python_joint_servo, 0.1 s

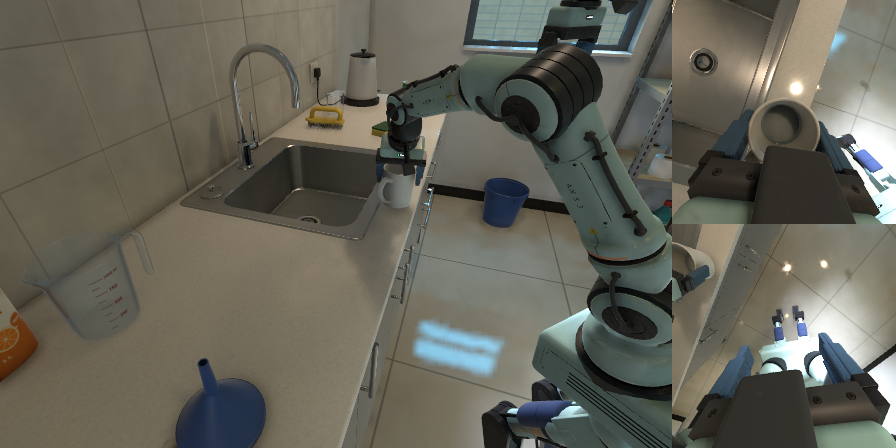R joints -64 24 -26 54 -10 111 34, 298 2 327, 0 0 -100, 0 -100 0, 94. L joints 16 16 15 90 -9 47 -40, 467 236 85, 34 -25 -91, -59 -81 0, 83. Torso joints 302. Camera -193 726 481, 75 -36 -55, -43 -90 0
right.servo_j([-1.113, 0.417, -0.461, 0.941, -0.183, 1.937, 0.598])
right.gripper.move(0.094)
left.servo_j([0.287, 0.274, 0.263, 1.579, -0.151, 0.827, -0.703])
left.gripper.move(0.083)
torso.move(0.302)

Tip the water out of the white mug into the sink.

right.servo_j([-1.114, 0.416, -0.461, 0.943, -0.183, 1.936, 0.598])
left.servo_j([0.291, 0.275, 0.262, 1.590, -0.149, 0.813, -0.707])
left.gripper.move(0.068)
